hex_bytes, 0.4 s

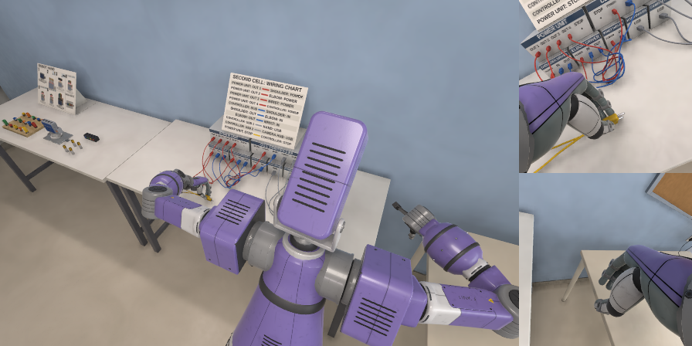R 541 921 620, -2 100 9, 91 -2 42, 25, tips 15 27 124, 24 67 125, 7 66 125, -10 41 66. L -291 1059 956, 16 99 -6, -43 2 -90, 7, tips 15 -36 124, 24 -57 125, 7 -58 125, -10 -42 56. Base. Camera 1113, -2 69 72, 100 3 0

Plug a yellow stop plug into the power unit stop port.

800800800800800800BB7800800800800800800800800800800800800A5F4965E8811A0A7E1FFF800800800800800800800800800800800800800800800
